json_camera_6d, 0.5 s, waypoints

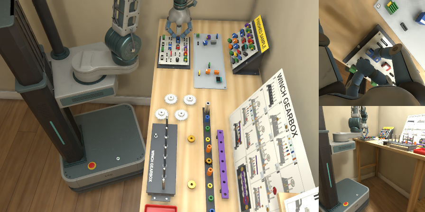R 93 -348 1344, 1 59 81, -6 81 -59, 84, tips 0 -126 136, 20 0 156, 0 -23 110, -19 0 156. Base. Camera 1725, -1 -59 -81
{"arm": {"position": [0.093, -0.348, 1.344], "rotation": [0.998, 0.040, -0.041, -0.057, 0.806, -0.589], "gripper": 0.084, "thumb": [0.000, -0.126, 0.136], "index": [0.020, 0.000, 0.156], "middle": [0.000, -0.023, 0.110], "ring": [-0.019, 0.000, 0.156]}, "base": [0.000, 0.000, 0.000]}

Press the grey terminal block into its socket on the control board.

{"arm": {"position": [0.093, -0.354, 1.336], "rotation": [0.997, 0.052, -0.050, -0.071, 0.806, -0.588], "gripper": 0.085, "thumb": [0.000, -0.126, 0.136], "index": [0.022, 0.000, 0.158], "middle": [0.000, -0.023, 0.110], "ring": [-0.022, 0.000, 0.158]}, "base": [0.000, 0.000, 0.000]}
